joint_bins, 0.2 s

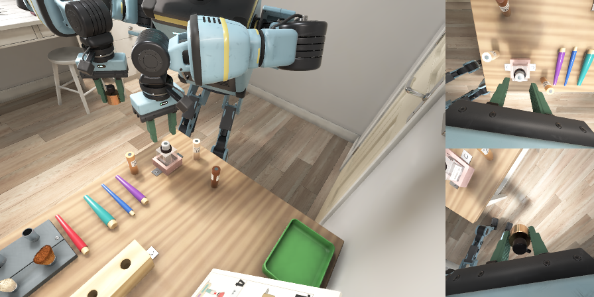R joints 138 35 -94 108 -76 92 -139, 473 -132 133, -1 -1 -100, 54 -84 0, 37. L joints 142 19 -103 87 -72 85 -58, 540 66 122, -1 0 -100, 84 -54 -1, 42. Torso joints 319. Base. Camera 915 315 520, -69 -16 -71, -32 94 10

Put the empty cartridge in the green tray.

128 128 128 128 128 128 128 65 123 129 126 130 124 124 128 98 128 128 128 128
